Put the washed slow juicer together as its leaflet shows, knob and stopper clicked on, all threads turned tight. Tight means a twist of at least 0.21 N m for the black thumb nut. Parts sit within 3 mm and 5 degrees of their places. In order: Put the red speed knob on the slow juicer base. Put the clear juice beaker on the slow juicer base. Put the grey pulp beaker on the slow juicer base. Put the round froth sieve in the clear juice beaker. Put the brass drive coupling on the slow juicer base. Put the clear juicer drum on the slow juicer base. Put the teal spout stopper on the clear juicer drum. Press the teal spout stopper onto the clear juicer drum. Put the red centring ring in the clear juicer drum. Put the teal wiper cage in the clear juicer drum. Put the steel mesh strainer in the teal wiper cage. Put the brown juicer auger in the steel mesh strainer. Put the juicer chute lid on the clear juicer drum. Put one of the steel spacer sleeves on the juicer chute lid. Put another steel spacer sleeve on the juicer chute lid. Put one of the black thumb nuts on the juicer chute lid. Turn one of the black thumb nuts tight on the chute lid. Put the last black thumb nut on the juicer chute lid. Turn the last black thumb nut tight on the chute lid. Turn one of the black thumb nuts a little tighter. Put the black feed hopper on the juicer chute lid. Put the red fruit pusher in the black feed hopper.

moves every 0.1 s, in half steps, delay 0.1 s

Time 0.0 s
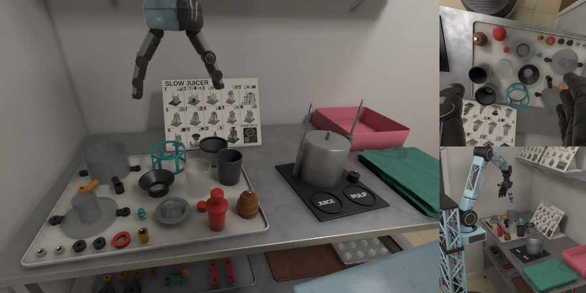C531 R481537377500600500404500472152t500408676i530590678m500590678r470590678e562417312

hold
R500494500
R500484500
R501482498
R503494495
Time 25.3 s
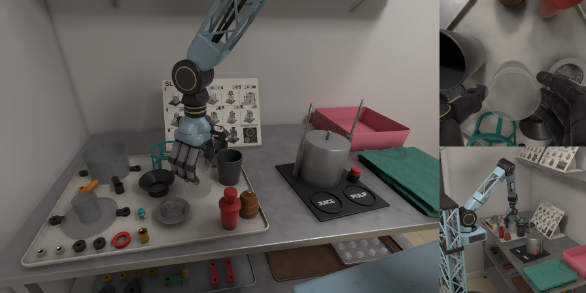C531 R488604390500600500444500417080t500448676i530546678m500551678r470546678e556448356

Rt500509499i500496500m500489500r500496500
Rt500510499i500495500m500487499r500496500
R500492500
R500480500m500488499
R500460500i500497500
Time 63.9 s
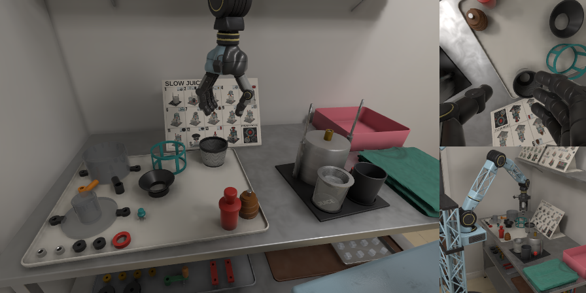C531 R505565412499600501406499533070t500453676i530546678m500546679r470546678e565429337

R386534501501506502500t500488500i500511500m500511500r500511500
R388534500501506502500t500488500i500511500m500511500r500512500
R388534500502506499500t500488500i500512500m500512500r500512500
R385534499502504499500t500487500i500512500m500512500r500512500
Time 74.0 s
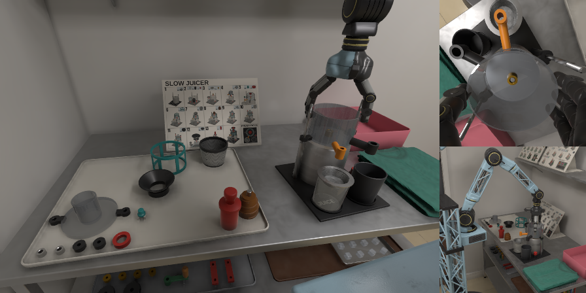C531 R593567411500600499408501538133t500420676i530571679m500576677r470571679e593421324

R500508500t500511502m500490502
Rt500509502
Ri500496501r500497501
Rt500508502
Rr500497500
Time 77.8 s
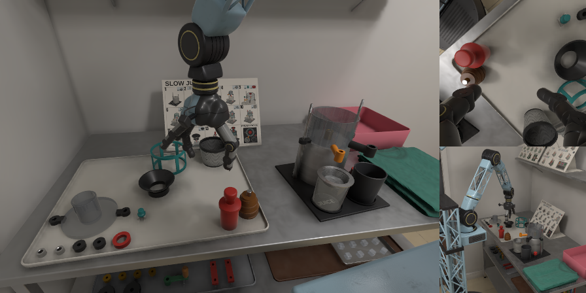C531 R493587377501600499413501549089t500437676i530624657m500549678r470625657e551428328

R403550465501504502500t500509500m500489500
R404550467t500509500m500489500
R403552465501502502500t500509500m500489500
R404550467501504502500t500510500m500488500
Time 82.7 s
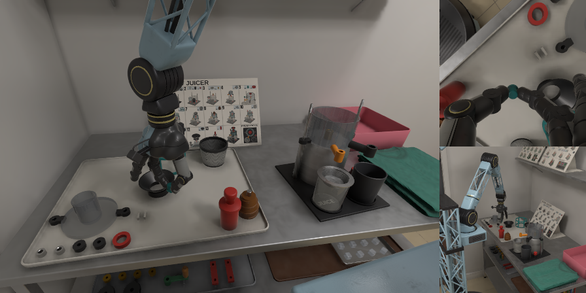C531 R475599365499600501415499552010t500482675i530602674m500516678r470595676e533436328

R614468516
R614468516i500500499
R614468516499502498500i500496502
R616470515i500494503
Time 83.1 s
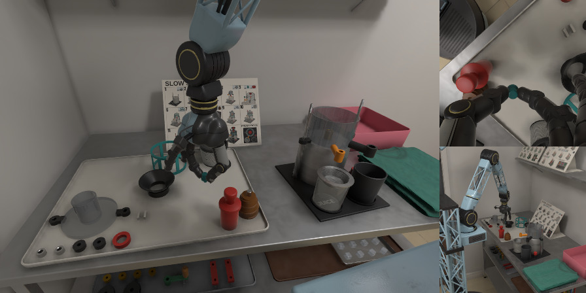C531 R498592368499600500415499552010t500482675i530602673m500516678r470594676e549427326

R614470516
R614468516
R615468518
R614468516
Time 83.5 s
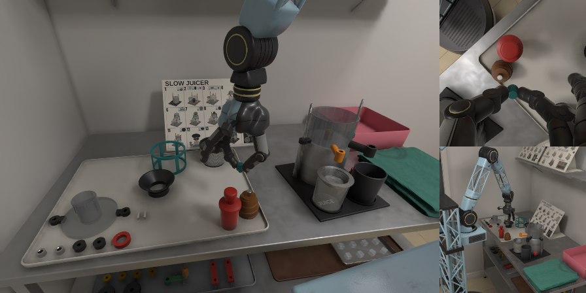C531 R521586371499600500415499553010t500482675i530596676m500516678r470594677e564421320

R614470516
R614470516
R615468518
R616468515
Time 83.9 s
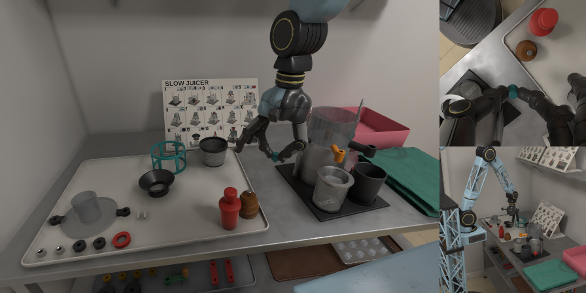C531 R544579375499600500415499553010t500482675i530596676m500516678r470594677e576416313

R616468515
R613470516
R611472517
R599476514
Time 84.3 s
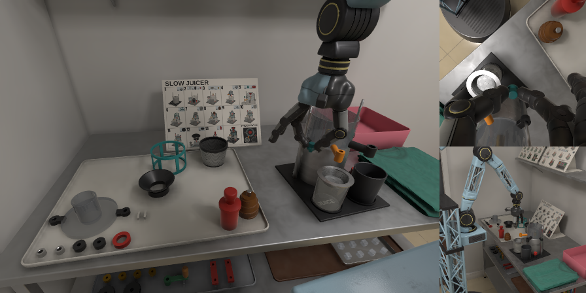C531 R568573378499600500415499553010t500482675i530596676m500516678r470594677e584414306

R584480510
R560488508
R539498506
R519508503
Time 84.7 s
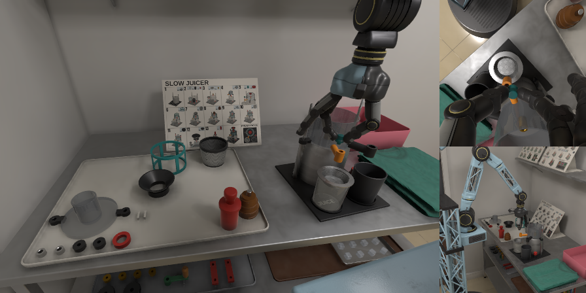C531 R585569380499600500415499553010t500482675i530596676m500516678r470594677e589413303

R507516502
R500518500
hold
hold
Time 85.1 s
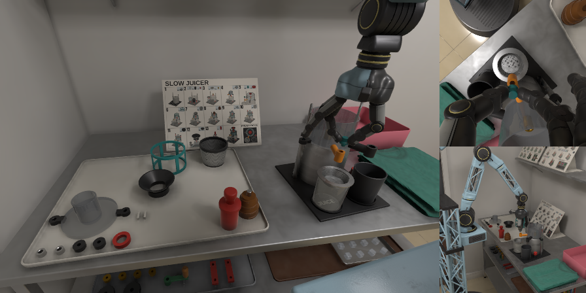C531 R588571380500600500415500553010t500482675i530596676m500516678r470594677e589414306

hold
hold
R500508500
R502516499
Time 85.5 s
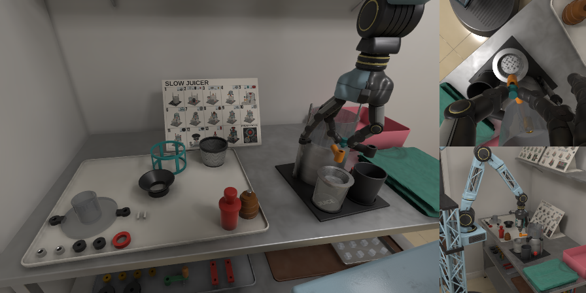C531 R588572380500600500415500553010t500482675i530596676m500516678r470594677e589414306

R502520499
R500518500
R500514500
R500512500
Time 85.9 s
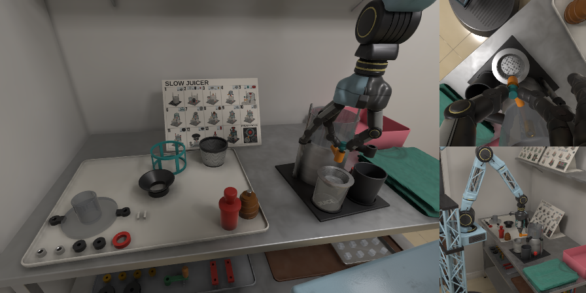C531 R588575380500600500415500553010t500482675i530596676m500516678r470594677e590415309

hold
hold
R500500500
hold
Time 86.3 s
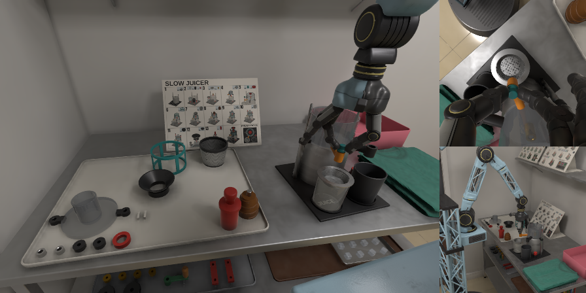C531 R588577380500600500415500553010t500482675i530596676m500516678r470594677e590415310

hold
Rt500505498m500491496
R500498500t500501500m500499500
Rt500499500m500501500
hold
Rt500499500m500501500
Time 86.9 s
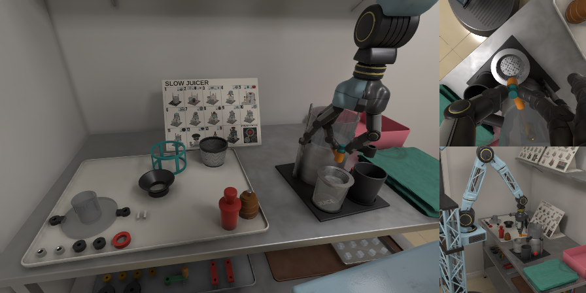C531 R588577380500600500415500553013t500481676i530596676m500518678r470594677e590415310

Rt500499500
Rt500495500i500502499m500505500r500502499
Rt500489500i500515492m500509500r500515492
Rt500488500i500519489m500511500r500520489
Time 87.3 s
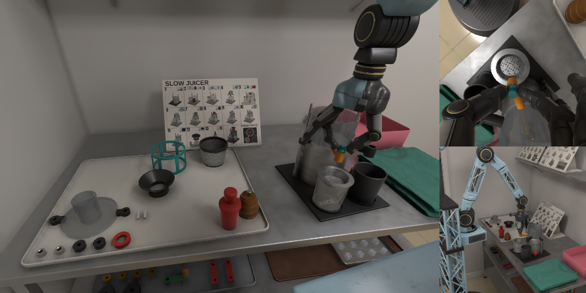C531 R588577380500600500415500553019t500478676i530597675m500520678r470595676e590415310

Ri500521486r500522486
Ri500514490m500505500r500516489
Ri500510492r500511492
Rr500506495
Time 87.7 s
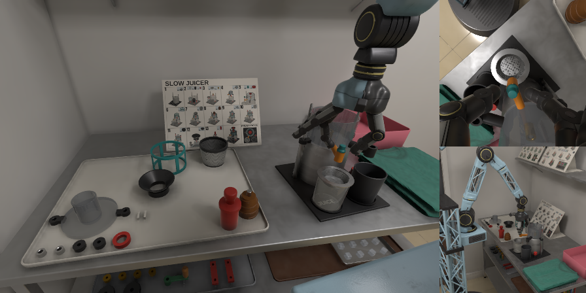C531 R588577380500600500415500553039t500468676i530621661m500530678r470620661e590415310

Ri500503497
Rr500502498
hold
hold
R500482500
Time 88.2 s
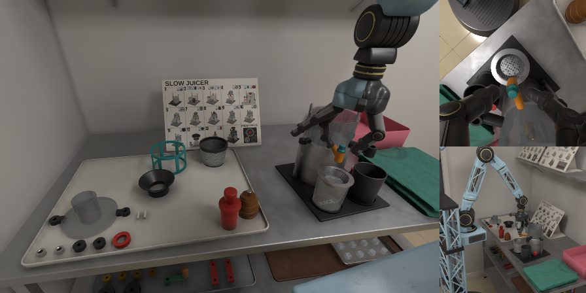C531 R588577380500600500415500553040t500468676i530624657m500531678r470623659e590415310

R500462500
R500434500
R500418500500504500500t500498500m500501500
R501412502500520500500t500495500m500505500
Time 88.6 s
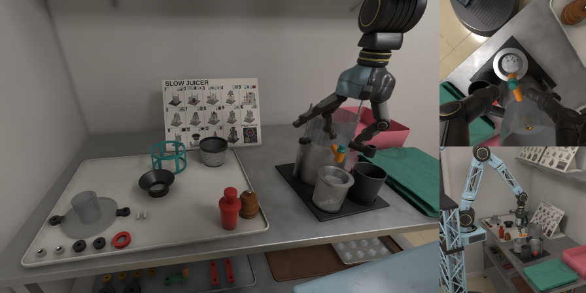C531 R588567380500600500415500553040t500467676i530624657m500531678r470623659e589413304

R501416504501538502500t500492500m500508500
R502428508501552504500t500489500m500511500
R504440513501562504500t500488500m500511500
R504458524501562504500t500488500m500512499
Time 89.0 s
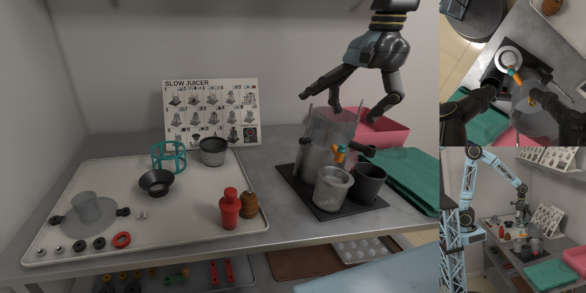C531 R588551382499600502433498574058t500459676i530624657m500540678r470623659e587410291

R505476534502560501500t500488500m500512500
R507504540502560501500t500488500m500512500
R507528540504564501500t500490500m500509500
R506546536504566501500
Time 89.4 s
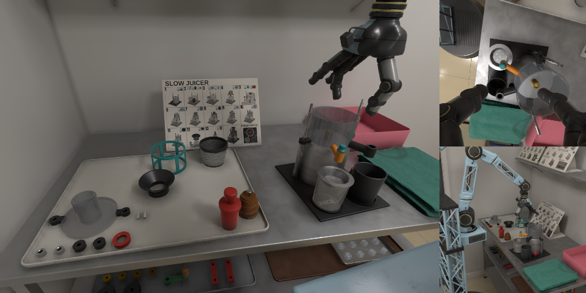C531 R589548388499600504471496596085t500445676i530624657m500554678r470623659e587410291

R505552532506564500500
R504560522506552500500
R504564513504536501500
R502554508502518499500
